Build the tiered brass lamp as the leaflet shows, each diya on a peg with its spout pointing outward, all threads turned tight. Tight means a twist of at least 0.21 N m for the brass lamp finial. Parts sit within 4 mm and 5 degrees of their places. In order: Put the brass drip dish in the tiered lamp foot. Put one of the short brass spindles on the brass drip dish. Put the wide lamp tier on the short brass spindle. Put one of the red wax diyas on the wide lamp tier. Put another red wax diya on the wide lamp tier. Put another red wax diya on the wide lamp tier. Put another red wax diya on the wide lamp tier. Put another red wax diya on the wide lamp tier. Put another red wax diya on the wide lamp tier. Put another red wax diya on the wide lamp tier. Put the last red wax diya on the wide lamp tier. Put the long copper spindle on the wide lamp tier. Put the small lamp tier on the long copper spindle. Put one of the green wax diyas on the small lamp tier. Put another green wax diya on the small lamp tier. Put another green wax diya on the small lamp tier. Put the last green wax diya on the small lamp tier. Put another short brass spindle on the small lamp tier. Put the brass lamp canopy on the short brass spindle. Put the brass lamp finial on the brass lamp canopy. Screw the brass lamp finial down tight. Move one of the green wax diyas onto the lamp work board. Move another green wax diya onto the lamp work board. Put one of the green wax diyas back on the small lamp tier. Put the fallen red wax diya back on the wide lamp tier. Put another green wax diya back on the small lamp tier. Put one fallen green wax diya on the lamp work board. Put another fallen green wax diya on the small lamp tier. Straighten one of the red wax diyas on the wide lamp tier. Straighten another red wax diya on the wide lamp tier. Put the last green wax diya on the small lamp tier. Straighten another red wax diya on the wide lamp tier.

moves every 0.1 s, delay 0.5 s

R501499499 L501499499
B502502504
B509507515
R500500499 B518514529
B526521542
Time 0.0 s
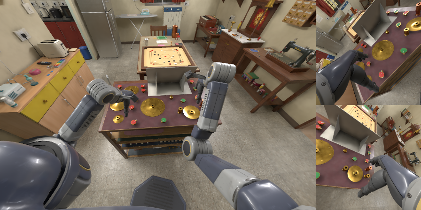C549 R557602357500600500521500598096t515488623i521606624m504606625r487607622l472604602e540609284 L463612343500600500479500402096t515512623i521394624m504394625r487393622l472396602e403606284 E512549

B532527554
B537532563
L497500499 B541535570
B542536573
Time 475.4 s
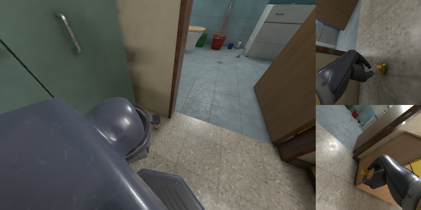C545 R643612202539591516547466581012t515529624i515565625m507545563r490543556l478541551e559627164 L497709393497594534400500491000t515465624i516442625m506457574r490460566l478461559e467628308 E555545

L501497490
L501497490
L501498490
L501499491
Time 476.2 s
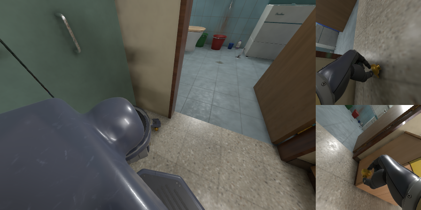C545 R643612202539591516547466581012t515529624i515565625m507545563r490543556l478541551e559627164 L497711387497594534400500492000t515465624i516442625m506457574r490460566l478461559e468631302 E555545

L500499491
L500499491
L501498491
L501495492
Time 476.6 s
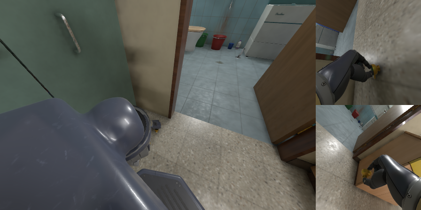C545 R643612202539591516547466581012t515529624i515565625m507545563r490543556l478541551e559627164 L497711383497594534400500492000t515465624i516442625m506457574r490460566l478461559e469633297 E555545

L500490494
L500484496
L500481498
L500487500
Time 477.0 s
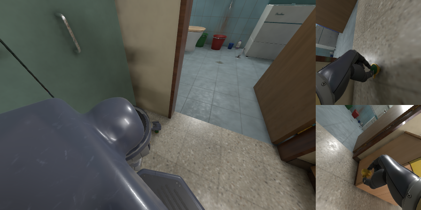C545 R643612202539591516547466581012t516529624i515565625m507545563r490543556l478541551e559627164 L498710378497594534400500492000t515465624i516442625m506457574r490460566l478461559e470634292 E555545

hold
hold
hold
hold
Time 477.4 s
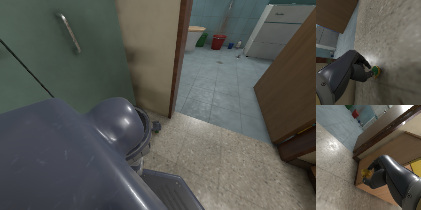C545 R643612202539591516547466581012t516529624i515565625m507545563r490543556l478541551e559627164 L498705376497594534400500492000t515465624i516442625m506457574r490460566l478461559e472635288 E555545

hold
L501500500
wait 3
L500499501497497500500t500509500i499491500
L500500502494493499500t500517500i499483500
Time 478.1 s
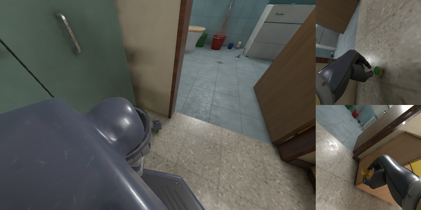C545 R643612202539591516547466581012t516529624i515565625m507545563r490543556l478541551e559627164 L498703376497594534400500492000t515465624i516442625m506457574r490460566l478461559e473635287 E555545

L500500502491489498500t500521500i499479500
L500500503490487498500
L500500503489486497500
L500501503489486497500e494498509
L499501503489486496500
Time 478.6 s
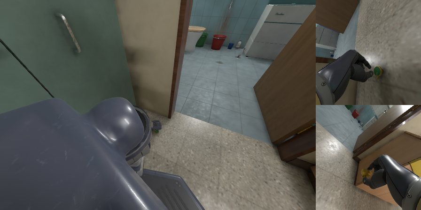C545 R643612202539591516547466581012t516529624i515565625m507545563r490543556l478541551e559627164 L498703376497594533400500490002t515466624i516441625m506457574r490460566l478461559e472635287 E555545

L499500503490486495500
L499500503490486495500
L499501502490486495500
L499501502490486494500
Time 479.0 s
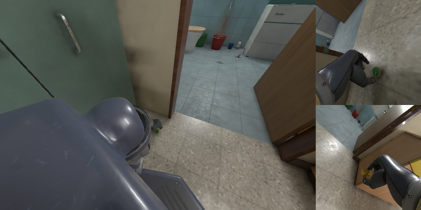C545 R643612202539591516547466581012t516529624i515565625m507545563r490543556l478541551e559627164 L498704377495599515405500470033t515486624i515420625m506457574r490460566l478461559e471634291 E555545

L499501502491486493500
L499501502492485493500
L498502502492486493500
L498502502492486492500
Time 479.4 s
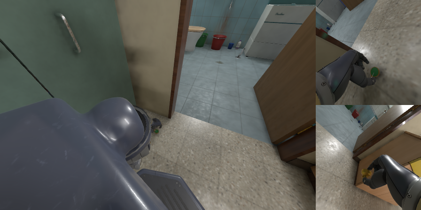C545 R643612202539591516547466581012t516529624i515565625m507545563r490543556l478541551e559627164 L498704377500600501412500452034t515487624i515420625m506457574r490460566l478461559e470633294 E555545

L498502502492486491500
L498502502493486491500
L498503501494486491500
L498504501494486491500
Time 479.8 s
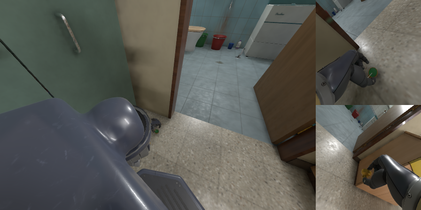C545 R643612202539591516547466581012t516529624i515565625m507545563r490543556l478541551e559627164 L498705378512598486426500432034t515487624i515420625m506457574r490460566l478461559e469633297 E555545

L498505501494487491500
L498507501496489492500
L499508500498492494500
L499505500499496497500
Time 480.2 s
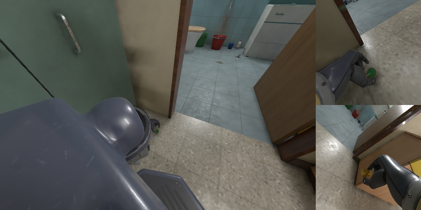C545 R643612202539591516547466581012t516529624i515565625m507545563r490543556l478541551e559627164 L498706378527594480440500420034t515487624i515420625m506457574r490460566l478461559e469633298 E555545

hold
L500499500
L500499500500500500500
L500500500
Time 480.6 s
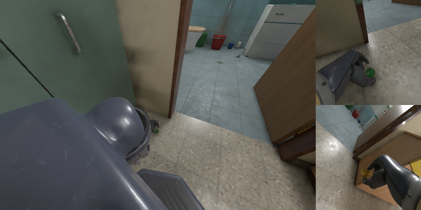C545 R643612202539591516547466581012t516529624i515565625m507545563r490543556l478541551e559627164 L498708379543588479457500410034t515487624i515420625m506457574r490460566l478461559e470633298 E555545

L500505500
L500511501
L500513501
L500511500
L500506500
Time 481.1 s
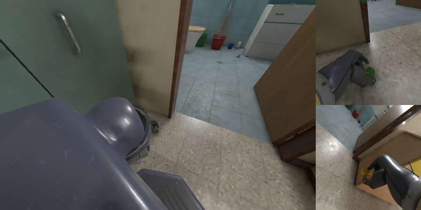C545 R643612202539591516547466581012t516529624i515565625m507545563r490543556l478541551e559627164 L498709379546586480460500408034t515487624i515420625m506457574r490460566l478461559e470632298 E555545

L500502500
hold
Lt500495500i500504500
Lt500494500i500505500
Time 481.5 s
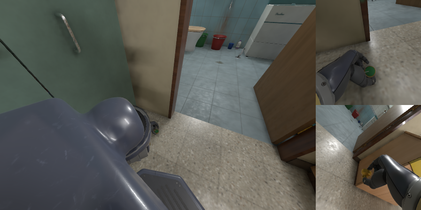C545 R643612202539591516547466581012t516529624i515565625m507545563r490543556l478541551e559627164 L498713379546586480460500408034t515487624i515420625m506457574r490460566l478461559e469632301 E555545

Li500505500
Lt500496500i500505500
Lt500496500i500505500
Rt501515495 Li500505500
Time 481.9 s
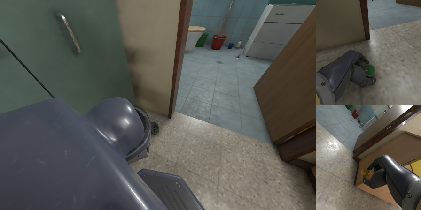C545 R643612202539591516547466581012t516529624i515565625m507545563r490543556l478541551e559627164 L498715379546586480460500408034t515487624i515420625m506457574r490460566l478461559e469631302 E555545

Lt500496500i500505500
Lt500498500i500503500
Lt500493499i501508499m500500498r500500498l501500499
Lt501488498i502512497m500500497r500500497l501500497
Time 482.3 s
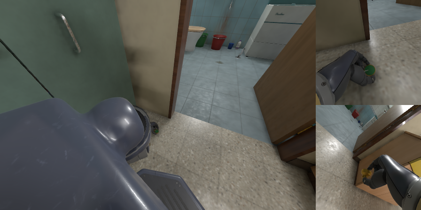C545 R643612202539591516547466581012t516529624i515565625m507545563r490543556l478541551e559627164 L498715379546586480460500408025t515481624i515426625m506457574r490460566l478461559e469631302 E555545

Li502513497m500500497
Lt501485497i501514497m500500497r500500497
Lm500500497r500500497l501500498
Rt500514496 Lm500500497l501499498
Lm500500497r500500497l500500498
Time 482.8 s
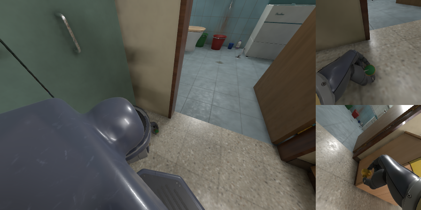C545 R643612202539591516547466581011t516529624i515566625m507545563r490543556l478541551e559627164 L498715379546586480460500408022t515480625i515428626m506457574r490460566l479461559e469631302 E555545

L500498500m500500497r500500497l500500498
L500493500
L501485500m500500497r500499497l500499498
L503472498500501500500
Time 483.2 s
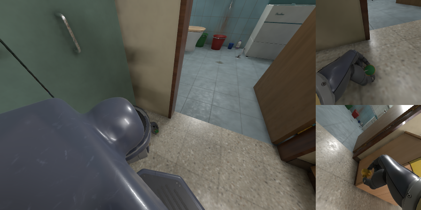C545 R643612202539591516547466581011t516529624i515566625m507545563r490543556l478541551e559627164 L498715379546586480460500408021t515479624i515430626m506457570r490460562l479461556e469631302 E555545

L507461495500503500500e501506478
L512454492500505500500m500499498r499499499l500499499
L517451489500506499500
L521451487500507499500
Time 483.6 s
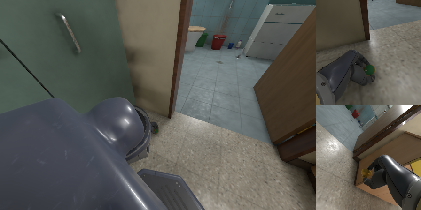C545 R643612202539591516547466581011t515529624i515566625m507545563r490543556l478541551e559627164 L498714379546586480460500408021t515479624i515429626m506457566r490460559l479461553e469631301 E555545

L524452486500509500500m500499499r500498499l500499499
L525453485500509500500
L525453484500509499500
L525453484499509499500
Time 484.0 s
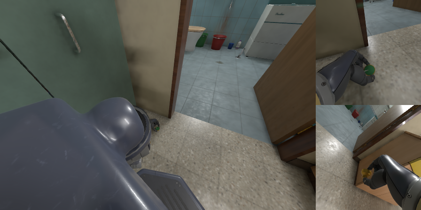C545 R643612202539591516547466581011t515529624i515566625m507545563r490543556l478541551e559627164 L501699377545587478456500410021t515479624i515429626m506456564r490459557l479459552e471634293 E555545

L525453484499509499500
L524454485500509499500
L524454485500509500500
L525453485500509500500e492496518
